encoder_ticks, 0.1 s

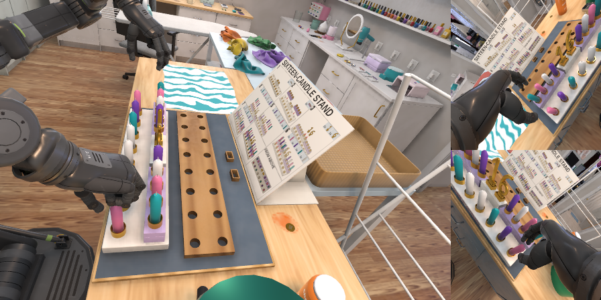R joints 107 68 -72 128 -92 78 -143, 417 -213 129, 2 2 -100, 91 42 2, 27, tips 14 26 124, 24 67 125, 6 69 125, -10 41 60, -22 40 54. L joints 114 58 -67 111 94 -90 31, 448 217 217, 0 0 -100, -91 42 0, 70, tips 15 -4 124, 24 -89 125, 6 -89 125, -10 -40 66, -21 -39 59. Torso joints 214. Base. Camera 492 -510 508, 26 74 -62, 96 -17 20
3266,2823,1225,3501,996,2933,424,27,14,26,124,24,67,125,6,69,125,-10,41,60,-22,40,54,3345,2712,1289,3316,3114,1029,2404,70,15,-4,124,24,-89,125,6,-89,125,-10,-40,66,-21,-39,59,214,0,0,2048

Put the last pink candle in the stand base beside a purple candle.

3327,2813,1269,3497,1072,3005,438,50,15,12,124,24,82,125,6,81,125,-10,41,62,-21,40,59,3340,2713,1290,3317,3112,1030,2404,70,15,-4,124,24,-90,125,6,-89,125,-10,-40,66,-21,-39,59,216,0,0,2048
